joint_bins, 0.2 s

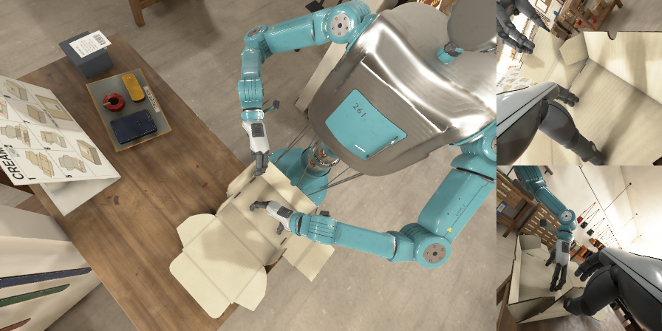R joints 19 47 -21 124 69 -48 -18, 439 -141 132, 27 36 -89, 52 73 45, 45, tips 14 17 124, 21 77 125, 4 77 125. L joints 59 23 -71 85 68 -51 -39, 502 7 14, 25 0 -97, -5 100 -2, 96, tips 13 10 123, 20 -105 124, 3 -106 125. Torso joints 361. Base. Camera 722 -53 822, -35 -14 -93, -71 69 16

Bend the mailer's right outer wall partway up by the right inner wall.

138 121 120 127 125 120 132 116 128 128 128 128 128 128 128 128 128 128 128 128 128 128 128 128 254 128 128 128 128 128 128 128 128 128 128 128 128 128
